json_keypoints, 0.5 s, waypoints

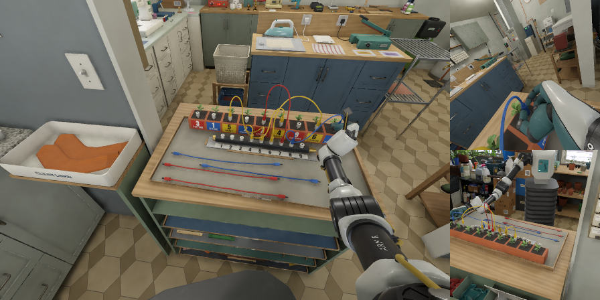R 629 -647 115, 89 -11 -44, -12 -99 1, 1, tips 20 36 106, 18 58 107, 7 46 62, -10 43 56, -22 41 51. Base. Head -12 45. Camera 78 -22 644, 68 -14 -72, -21 -98 0
{"arm": {"points": [522.1, -634.2, 168.0, 630.2, -637.1, 115.0, 627.7, -657.9, 115.1], "thumb": [19.8, 35.7, 105.5], "index": [18.4, 57.7, 107.3], "middle": [6.7, 45.6, 62.3], "ring": [-10.3, 42.9, 56.1], "little": [-22.5, 41.5, 51.1]}, "base": [0.0, 0.0, 0.000], "head": [-0.207, 0.785]}

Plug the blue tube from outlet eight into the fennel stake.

{"arm": {"points": [522.3, -632.1, 167.7, 630.1, -634.1, 114.0, 627.4, -656.2, 114.0], "thumb": [20.0, 33.1, 106.0], "index": [18.5, 59.8, 107.4], "middle": [6.7, 45.6, 62.4], "ring": [-10.0, 43.6, 55.3], "little": [-22.1, 41.5, 51.2]}, "base": [-0.2, 0.1, 0.000]}
